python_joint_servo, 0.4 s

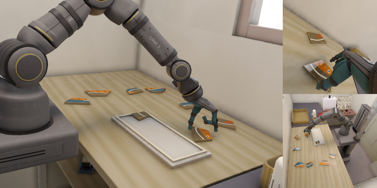R joints -11 44 -28 96 19 10 10, 583 -127 32, 0 0 -100, 85 -52 0, 49, tips 13 -2 104, 13 82 106, 5 37 63. Torso joints 521. Base. Camera -75 -749 431, 52 79 -33, 85 -52 8
arm.servo_j([-0.194, 0.774, -0.493, 1.668, 0.327, 0.181, 0.177])
arm.gripper.move(0.049)
arm.move_thumb(0.013, -0.002, 0.104)
arm.move_index(0.013, 0.082, 0.106)
arm.move_middle(0.005, 0.037, 0.063)
torso.move(0.521)
base.move(0.000, 0.000, 0.000)

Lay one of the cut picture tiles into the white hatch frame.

arm.servo_j([-0.174, 0.817, -0.465, 1.659, 0.336, 0.143, 0.176])
arm.gripper.move(0.038)
arm.move_thumb(0.013, 0.007, 0.104)
arm.move_index(0.013, 0.075, 0.105)
arm.move_middle(0.005, 0.036, 0.063)
